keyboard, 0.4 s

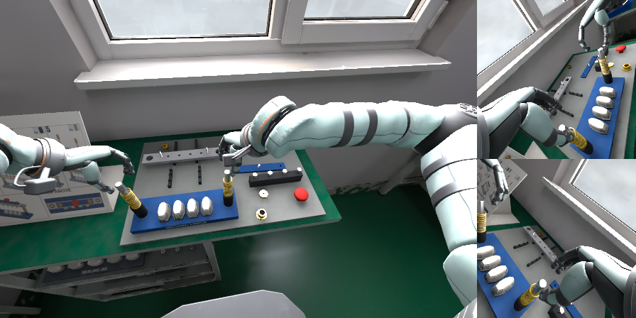R -15 349 287, -18 98 -8, -41 0 91, 40, tips 13 13 105, 21 66 105, 6 66 105. L -256 347 236, 18 98 -6, -34 0 -94, 40, tips 12 -13 105, 21 -66 106, 5 -65 105. Base. Head -9 41. Camera 551, 2 75 66, 100 -2 0

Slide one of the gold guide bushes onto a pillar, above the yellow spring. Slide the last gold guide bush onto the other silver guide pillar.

R> d23 f11 w89 i1 e1 l3 z2 L> d89 r33 w2 i1 q6 j2 z2 index -1 1 0 middle 1 0 0
